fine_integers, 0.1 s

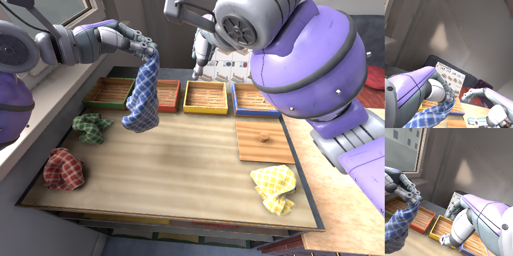R 529 -10 342, 26 25 -93, 97 -7 25, 46, tips 15 16 124, 21 78 126, 4 77 125, -13 77 122. L 535 92 371, 1 -93 -36, -100 0 -3, 0, tips 14 -46 125, 21 -52 126, 2 -54 127, -13 -47 122. Base. Head 0 50. Camera 173 0 538, 64 0 -77, 0 -100 0
52888,-1036,34192,22186,21467,5762,4614,1513,1623,12446,2084,7776,12559,377,7696,12543,-1282,7692,12168,53479,9166,37080,14651,-15021,10349,0,1409,-4572,12468,2139,-5196,12569,184,-5366,12747,-1264,-4704,12193,0,0,0,16,8723

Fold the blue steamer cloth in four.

52886,-1036,34189,22186,21468,5762,4550,1506,1667,12450,2060,7691,12516,369,7773,12540,-1280,7730,12161,53484,9143,37056,14651,-15022,10349,44,2142,-9011,9780,1846,-2661,11168,521,-3661,11802,-1263,-4736,12152,0,3,0,6,8725
